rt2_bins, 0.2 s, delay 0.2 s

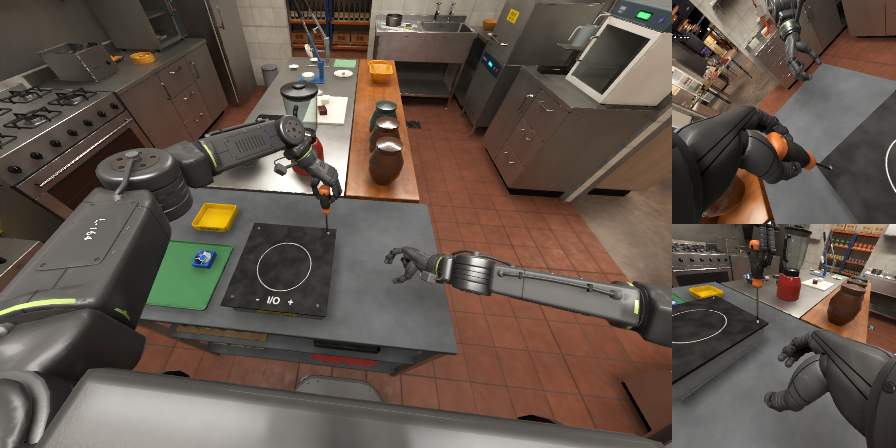R 419 -116 173, -13 51 -85, 97 25 1, 44, tips 12 11 104, 20 67 105, 5 68 105, -8 34 55, -18 33 50. L 586 83 261, 0 2 -100, 12 99 2, 26, tips 13 -18 104, 20 -56 105, 6 -57 105, -9 -36 47, -18 -35 43. Base. Head 6 51. Camera 130 8 720, 62 6 -78, 10 -99 0

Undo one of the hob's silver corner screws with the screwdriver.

0 128 128 128 128 128 128 115 128 128 128 128 128 128 128 128 128 128 128 128 128 128 128 128 128 128 128 128 128 221 128 128 128 128 128 128 128 128 128 128 128 128 128 128 128 128 128 128 128 128
